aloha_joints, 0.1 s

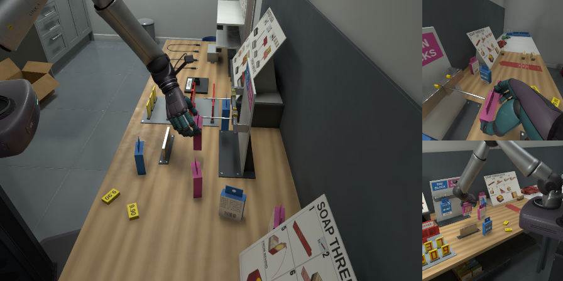R joints -16 54 -1 92 114 -57 10, 608 -22 171, 56 -22 -80, -36 -93 0, 64, tips 15 8 125, 21 87 125, 4 87 125, -12 82 122, -28 84 109. Torso joints 821. Camera 382 -717 702, 29 72 -63, 94 -34 4
[-0.287, 0.949, -0.013, 1.603, 1.996, -0.991, 0.166, 0.66, 0.015, 0.008, 0.125, 0.021, 0.087, 0.125, 0.004, 0.087, 0.125, -0.012, 0.082, 0.122, -0.028, 0.084, 0.109, 0.821]

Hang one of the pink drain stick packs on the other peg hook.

[-0.269, 0.982, -0.025, 1.527, 2.015, -0.992, 0.104, 0.51, 0.015, 0.028, 0.123, 0.021, 0.074, 0.124, 0.004, 0.079, 0.124, -0.012, 0.082, 0.122, -0.028, 0.084, 0.109, 0.822]
